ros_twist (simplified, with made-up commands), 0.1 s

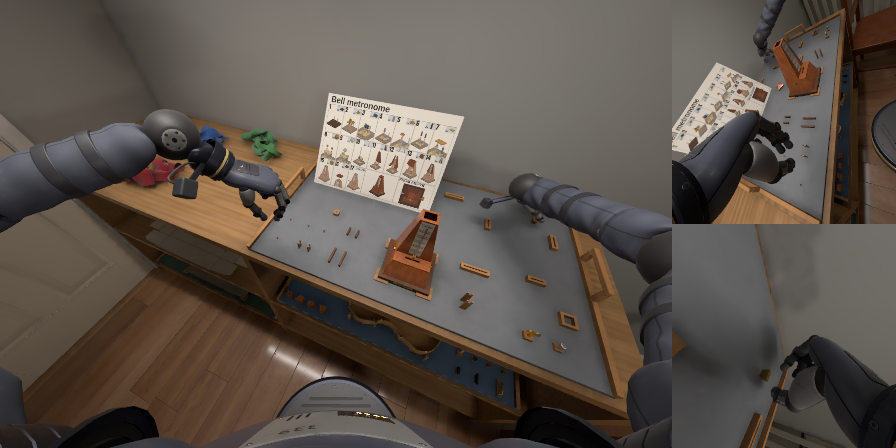R 619 -633 873, -27 -66 -70, 93 -38 0, 16, tips 15 25 124, 15 68 126, 7 43 74, -10 40 66, -21 39 59. L 475 147 1027, 0 0 -100, -26 97 0, 13, tips 15 -33 124, 24 -60 125, 6 -61 126, -10 -40 66, -22 -39 60. Base. Head 0 50. Camera 127 0 1410, 64 0 -77, 0 -100 0

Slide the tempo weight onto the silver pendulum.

right_twist: {linear: {x: -0.001, y: -0.001, z: -0.007}, angular: {x: 0.00, y: 0.00, z: 0.00}}
right_gripper: {position: 0.015}
right_thumb: {thumb_x: 0.000, thumb_y: 0.000, thumb_z: 0.000}
right_index: {index_x: 0.000, index_y: 0.000, index_z: 0.000}
right_middle: {middle_x: 0.000, middle_y: 0.000, middle_z: 0.000}
right_ring: {ring_x: 0.000, ring_y: 0.000, ring_z: 0.000}
right_little: {little_x: 0.000, little_y: 0.000, little_z: 0.000}
left_twist: {linear: {x: 0.000, y: 0.000, z: 0.000}, angular: {x: 0.00, y: 0.00, z: 0.00}}
left_gripper: {position: 0.012}
left_thumb: {thumb_x: 0.000, thumb_y: 0.000, thumb_z: 0.000}
left_index: {index_x: 0.000, index_y: 0.000, index_z: 0.000}
left_middle: {middle_x: 0.000, middle_y: 0.000, middle_z: 0.000}
left_ring: {ring_x: 0.000, ring_y: 0.000, ring_z: 0.000}
left_little: {little_x: 0.000, little_y: 0.000, little_z: 0.000}
cmd_vel: {linear: {x: 0.000, y: 0.000}, angular: {z: 0.00}}
head: {pan: 0.00, tilt: 0.00}
